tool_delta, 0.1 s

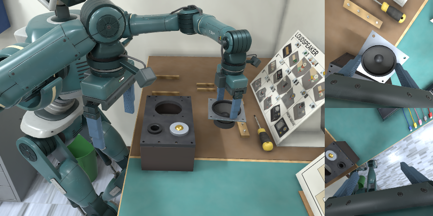R -94 347 446, 0 100 0, -38 0 -93, 110. L 201 492 723, 0 100 0, 24 0 -97, 89. Base. Camera 656, 0 57 82, 100 0 0

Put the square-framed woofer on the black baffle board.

R499500500 L470480473500500497490 B500500500
